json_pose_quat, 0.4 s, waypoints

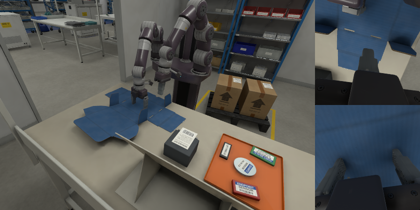R 483 6 15, 0 0 -100, 0 -100 0, 94. L 430 128 134, 14 -1 -99, -99 -3 -14, 0. Base. Camera 1081 607 592, -66 -50 -56, -63 78 4
{"right": {"position": [0.483, 0.006, 0.015], "rotation": [0.000, 1.000, -0.001, 0.001], "gripper": 0.094}, "left": {"position": [0.430, 0.128, 0.134], "rotation": [0.047, -0.714, 0.697, -0.054], "gripper": 0.000}, "base": [0.000, 0.000, 0.000]}

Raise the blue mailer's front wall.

{"right": {"position": [0.482, 0.005, 0.007], "rotation": [0.000, 1.000, -0.002, 0.000]}, "left": {"position": [0.334, 0.128, 0.125], "rotation": [-0.009, -0.713, 0.701, 0.003]}}
